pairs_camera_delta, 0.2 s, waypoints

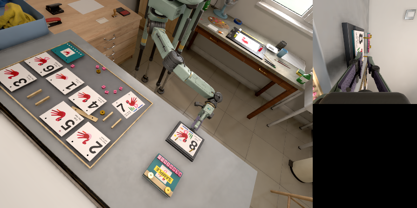R 227 127 881, -61 67 -42, 16 -42 -89, 13. Base. Camera 1554, 26 -54 -80

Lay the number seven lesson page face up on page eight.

position x=-11 y=-26 z=-30 rotation rx=+5.0 ry=+4.0 rz=-1.1 grip=+7
